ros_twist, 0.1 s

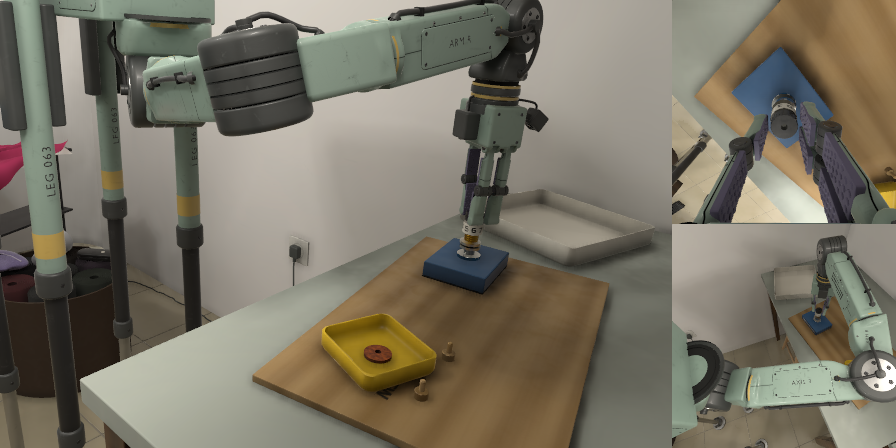R 663 184 110, 0 0 -100, 80 -60 0, 32. Base. Camera 917 -552 348, -52 78 -35, 82 58 7

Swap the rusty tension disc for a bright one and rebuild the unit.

twist: {linear: {x: 0.005, y: 0.003, z: -0.006}, angular: {x: 0.01, y: 0.01, z: -0.08}}
gripper: {position: 0.013}
cmd_vel: {linear: {x: 0.000, y: 0.000}, angular: {z: 0.00}}
